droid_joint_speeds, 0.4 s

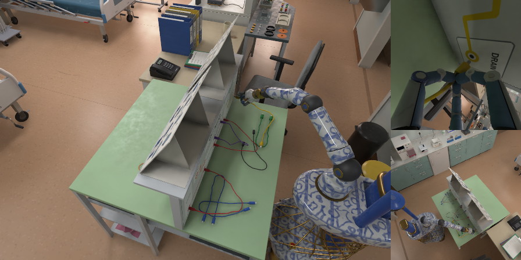R joints 48 59 5 63 30 15 -15, 636 -524 59, 62 -38 -69, 28 -71 64, 2, tips 0 -10 133, 8 4 130, -7 6 134. Torso joints 465. Base. Camera 527 788 1185, 21 -62 -75, -95 -32 0

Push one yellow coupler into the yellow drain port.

[0.07, 0.08, 0.13, -0.14, -0.03, 0.08, -0.15, 1.00, 0.000, 0.000, 0.000, 0.000, 0.000, 0.000, 0.000, 0.000, 0.000, 0.000, 0.000, 0.000, 0.000]
